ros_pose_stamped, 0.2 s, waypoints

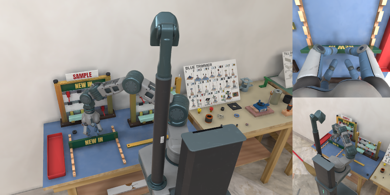R 458 399 101, 0 0 -100, 67 74 0, 39, tips 0 -29 157, 28 0 158, 0 29 158, -28 0 158. Base. Camera -700 415 1096, 80 -24 -55, -28 -96 2
pose: {position: {x: 0.4575, y: 0.3988, z: 0.1011}, orientation: {x: 0.361, y: 0.933, z: 0.001, w: 0.001}}
gripper: {position: 0.0385}
thumb: {thumb_x: 0.0000, thumb_y: -0.0289, thumb_z: 0.1574}
index: {index_x: 0.0284, index_y: 0.0000, index_z: 0.1578}
middle: {middle_x: 0.0000, middle_y: 0.0286, middle_z: 0.1577}
ring: {ring_x: -0.0285, ring_y: 0.0000, ring_z: 0.1578}
base: {forward: 0.0000, left: 0.0000, turn_left: 0.000}

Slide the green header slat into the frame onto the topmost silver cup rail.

pose: {position: {x: 0.4575, y: 0.3988, z: 0.0861}, orientation: {x: 0.361, y: 0.933, z: 0.001, w: 0.001}}
gripper: {position: 0.0386}
thumb: {thumb_x: 0.0000, thumb_y: -0.0284, thumb_z: 0.1574}
index: {index_x: 0.0280, index_y: 0.0000, index_z: 0.1577}
middle: {middle_x: 0.0000, middle_y: 0.0285, middle_z: 0.1577}
ring: {ring_x: -0.0281, ring_y: 0.0000, ring_z: 0.1577}
base: {forward: 0.0000, left: 0.0000, turn_left: 0.001}
